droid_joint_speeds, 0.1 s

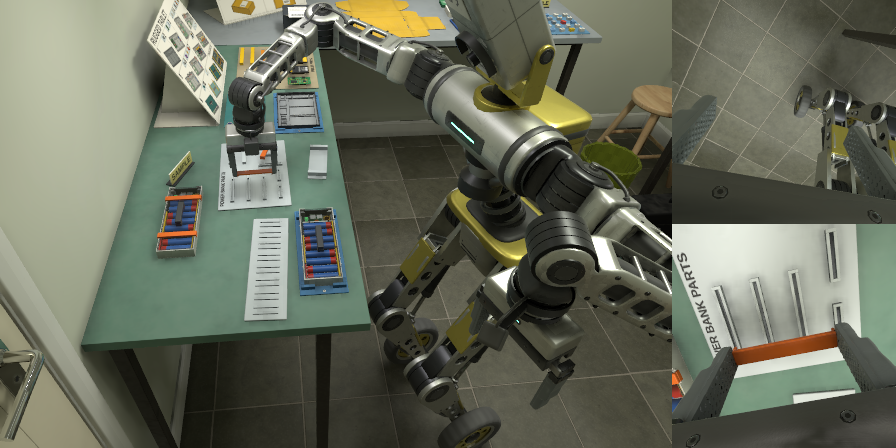R joints 108 62 -117 101 -86 80 -39, 435 -339 895, -1 -6 -100, -97 24 0, 85. L joints 110 89 -81 118 -75 116 -144, 300 400 1060, 0 0 -100, 6 -100 0, 110. Torso joints 373. Base. Camera 658 625 1623, -31 -66 -68, -92 40 2

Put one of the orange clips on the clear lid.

[-0.11, -0.61, 0.14, 0.33, 0.02, 0.05, 1.04, 0.32, 0.00, 0.01, 0.00, 0.01, 0.00, 0.00, 0.00, 0.00, 0.000, 0.000, 0.000, 0.00]
